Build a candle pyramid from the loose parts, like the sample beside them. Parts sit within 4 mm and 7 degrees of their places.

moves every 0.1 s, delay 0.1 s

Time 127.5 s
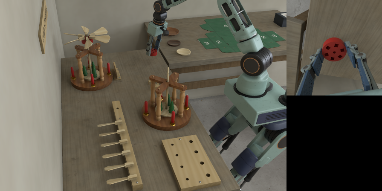C535 R511696645485598516428500431057e580587582

R506474441499517499500
R506474441499517500500
R506474442499518500500
R507473441499518499500
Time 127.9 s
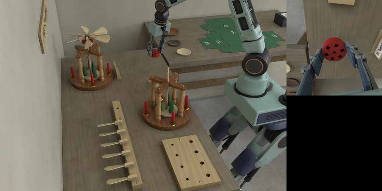C535 R513686622488598518414499449057e586579568

R506474442499518499500
R506474442499519499500
R506473442499519499500
R506473442499518499500
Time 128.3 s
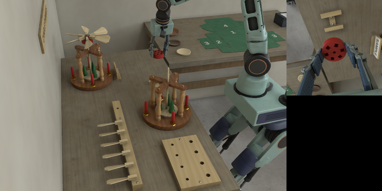C535 R517674597494598520403499475057e596574555

R506474442499518500500
R506474441500518500500
R506473440500517499500
R505473441499516499500
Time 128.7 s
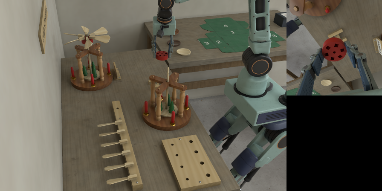C535 R520663572499598522400499501057e604571550

R505473441499515499500
R506474442499514499500
R505478445499512500500
R505485451499509500500
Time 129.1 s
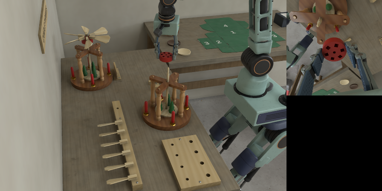C535 R523650544504598521403499525057e606571546

R503498465499507499500
R501510480500504499500
R500510492500502500500
hold
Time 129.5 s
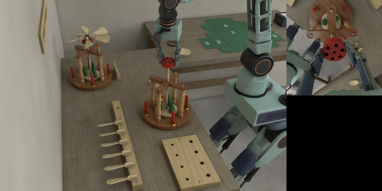C535 R524652533506598520405500532057e603572544

hold
hold
hold
R499502500
R499503499
